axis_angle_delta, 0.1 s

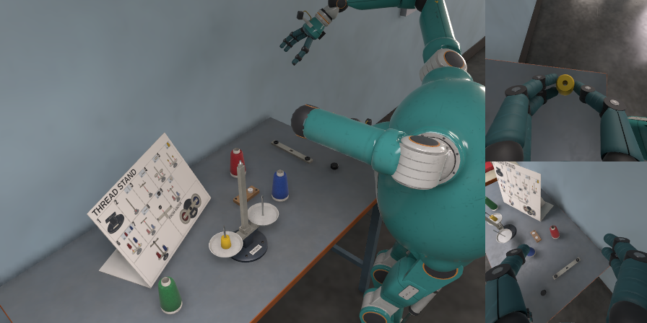R 541 -294 434, 57 43 -70, 60 -80 0, 114, tips 0 -66 146, 12 65 147, -12 65 146. L 224 -277 100, -14 -63 -76, -97 24 -1, 21, tips 0 18 145, 12 -20 147, -12 -19 146. Base. Camera 31 1092 1088, 37 -70 -61, -90 -43 -5

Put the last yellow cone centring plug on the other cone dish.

right position: 0.0 0.0 0.0; rotation: -0.77 0.59 -0.23 0.1; gripper: 11.4; thumb: 0.0 -0.1 0.0; index: 0.0 0.0 0.0; middle: 0.0 0.0 0.0
left position: 3.2 1.6 3.8; rotation: 0.00 0.00 1.00 9.9; gripper: 0.6; thumb: 0.0 -0.6 -0.2; index: 0.0 0.6 -0.2; middle: 0.0 0.3 -0.1
